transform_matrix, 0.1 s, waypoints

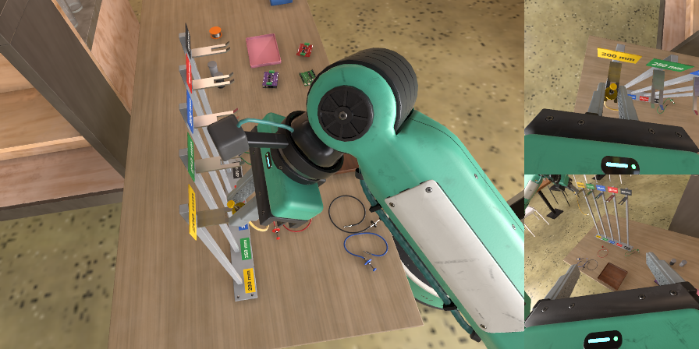R 573 -74 627, 21 83 -52, 97 -25 -1, 110. L 543 625 471, 48 36 -80, 61 -79 0, 21. Camera 416 732 829, 30 -39 -87, -87 -49 -8
right matrix: 0.136 0.969 0.205 0.573 0.506 -0.246 0.827 -0.074 0.852 -0.009 -0.524 0.627; gripper: 0.110
left matrix: 0.636 0.608 0.475 0.543 0.488 -0.794 0.363 0.625 0.598 0.001 -0.802 0.471; gripper: 0.021

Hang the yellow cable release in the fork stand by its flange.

right matrix: 0.135 0.969 0.206 0.572 0.505 -0.246 0.827 -0.074 0.852 -0.008 -0.523 0.628
left matrix: 0.637 0.603 0.480 0.547 0.494 -0.798 0.345 0.628 0.591 0.017 -0.806 0.469; gripper: 0.019
